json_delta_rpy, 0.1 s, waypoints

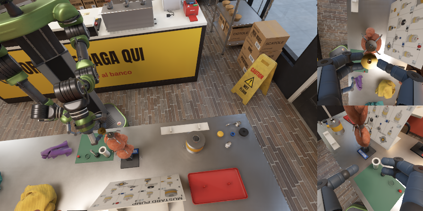R 579 -86 1064, 76 21 -61, 26 -97 0, 46, tips 0 -32 130, 12 31 130, -12 31 130. L 769 -14 1218, 5 16 -99, 81 -58 -5, 23, tips 0 20 128, 12 -22 130, -12 -18 129. Base. Camera 1184 22 1830, -47 32 -82, 65 75 -8

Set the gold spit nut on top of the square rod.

{"right": {"position": {"x": -1.2, "y": 0.2, "z": 0.2}, "rotation": {"roll": -0.1, "pitch": 0.0, "yaw": -0.6}, "thumb": {"thumb_x": 0.0, "thumb_y": 0.0, "thumb_z": -0.1}, "index": {"index_x": 0.0, "index_y": -0.4, "index_z": -0.1}, "middle": {"middle_x": 0.0, "middle_y": 0.4, "middle_z": 0.8}}, "left": {"position": {"x": 4.2, "y": 1.8, "z": -1.3}, "rotation": {"roll": -0.1, "pitch": -0.6, "yaw": -0.2}, "grip": 0.06, "thumb": {"thumb_x": 0.0, "thumb_y": -8.1, "thumb_z": -4.0}, "index": {"index_x": 0.0, "index_y": 10.0, "index_z": -4.1}, "middle": {"middle_x": 0.0, "middle_y": 5.1, "middle_z": -2.2}}, "base": {"forward": 0.4, "left": 0.0, "turn_left": 0.0}}
